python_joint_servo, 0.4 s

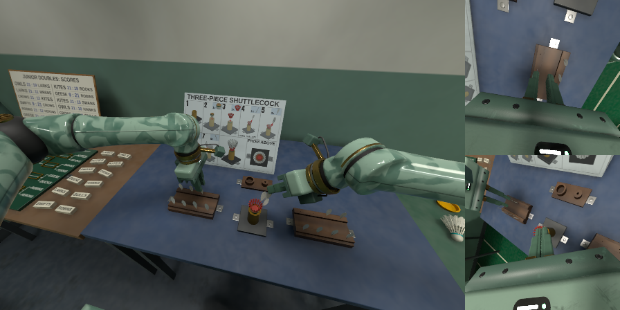R joints 96 45 -90 129 91 -62 72, 426 -40 1011, 25 57 -78, 59 -73 -34, 0. L joints 98 47 -97 113 118 -94 4, 448 184 943, 0 -9 -100, -100 0 0, 16. Torso joints 309. Base. Camera 160 17 1353, 73 15 -66, 20 -98 0
right.servo_j([1.674, 0.786, -1.579, 2.245, 1.581, -1.079, 1.259])
right.gripper.move(0.000)
left.servo_j([1.713, 0.827, -1.692, 1.970, 2.057, -1.646, 0.062])
left.gripper.move(0.016)
torso.move(0.309)
base.move(0.000, 0.000, 0.000)

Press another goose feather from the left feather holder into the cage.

right.servo_j([1.664, 0.781, -1.583, 2.245, 1.563, -1.075, 1.264])
left.servo_j([1.714, 0.824, -1.693, 1.969, 2.059, -1.647, 0.063])
